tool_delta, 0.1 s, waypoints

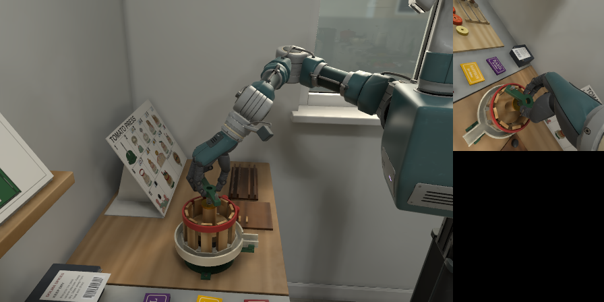R -30 400 659, -2 100 3, -93 -1 -37, 26, tips 16 27 124, 24 66 125, 6 68 126, -10 42 57, -22 41 52. Base. Camera 609, 1 42 91, 100 -2 0

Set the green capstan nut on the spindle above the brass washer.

R500500505500500500486t501518495i499494498m500488496r500500500l500500500 B500499500
